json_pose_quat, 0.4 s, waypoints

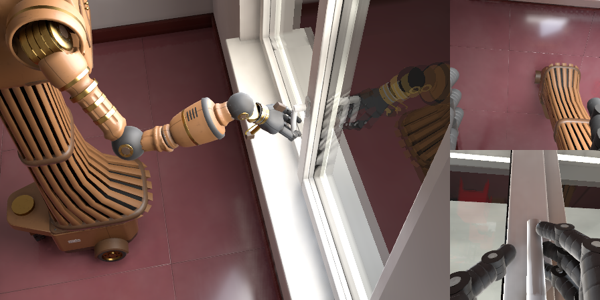R 722 -404 1036, 71 7 -70, -15 99 -6, 24, tips 0 -18 145, 23 20 148, 0 23 148, -23 16 147. L 436 371 1224, 0 0 -100, 0 -100 0, 126, tips 0 76 145, 23 -74 147, 0 -74 147, -23 -74 147. Camera 371 -1436 2415, 8 58 -81, 98 -17 -3
{"right": {"position": [0.722, -0.404, 1.036], "rotation": [0.390, -0.082, 0.917, 0.003], "gripper": 0.024, "thumb": [0.000, -0.018, 0.145], "index": [0.023, 0.020, 0.148], "middle": [0.000, 0.023, 0.148], "ring": [-0.023, 0.016, 0.147]}, "left": {"position": [0.436, 0.371, 1.224], "rotation": [0.000, 1.000, 0.000, 0.000], "gripper": 0.126, "thumb": [0.000, 0.076, 0.145], "index": [0.023, -0.074, 0.147], "middle": [0.000, -0.074, 0.147], "ring": [-0.023, -0.074, 0.147]}}

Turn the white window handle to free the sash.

{"right": {"position": [0.721, -0.443, 1.047], "rotation": [0.375, -0.139, 0.907, -0.133], "gripper": 0.026, "thumb": [0.000, -0.019, 0.145], "index": [0.023, 0.012, 0.146], "middle": [0.000, 0.010, 0.145]}, "left": {"position": [0.435, 0.371, 1.225]}}
